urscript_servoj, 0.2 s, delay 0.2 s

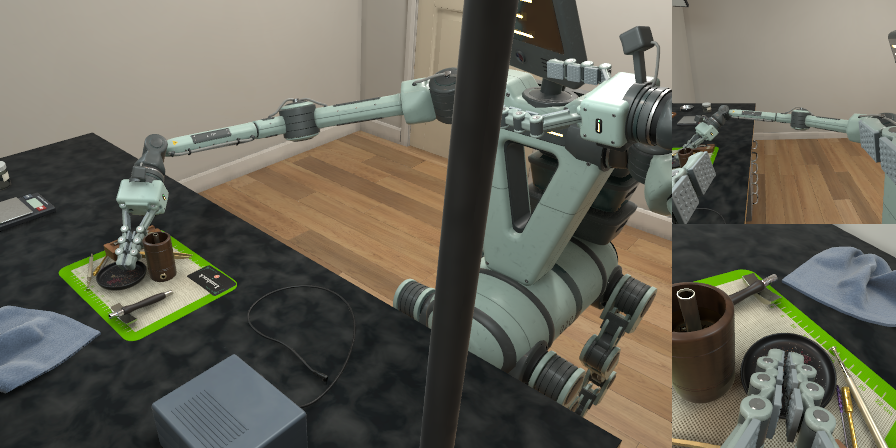R joints 65 56 -55 50 -58 58 -66, 764 -436 33, 65 56 -51, 65 -76 0, 3. L joints 60 43 -7 107 -45 79 -9, 422 120 403, -11 -99 -7, -96 9 25, 116. Torso joints 236. Camera 1125 486 644, -60 -61 -51, -71 70 -1
servoj([1.1333, 0.9732, -0.9549, 0.8777, -1.0139, 1.0187, -1.1468]) # right
rq_move(249) # right
servoj([1.0414, 0.7425, -0.1252, 1.8748, -0.7922, 1.3824, -0.1531]) # left
rq_move(0) # left
set_torso([0.236])

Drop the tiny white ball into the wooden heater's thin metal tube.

servoj([1.2978, 0.9765, -1.0173, 0.8940, -1.1365, 1.1205, -0.9862]) # right
rq_move(254) # right
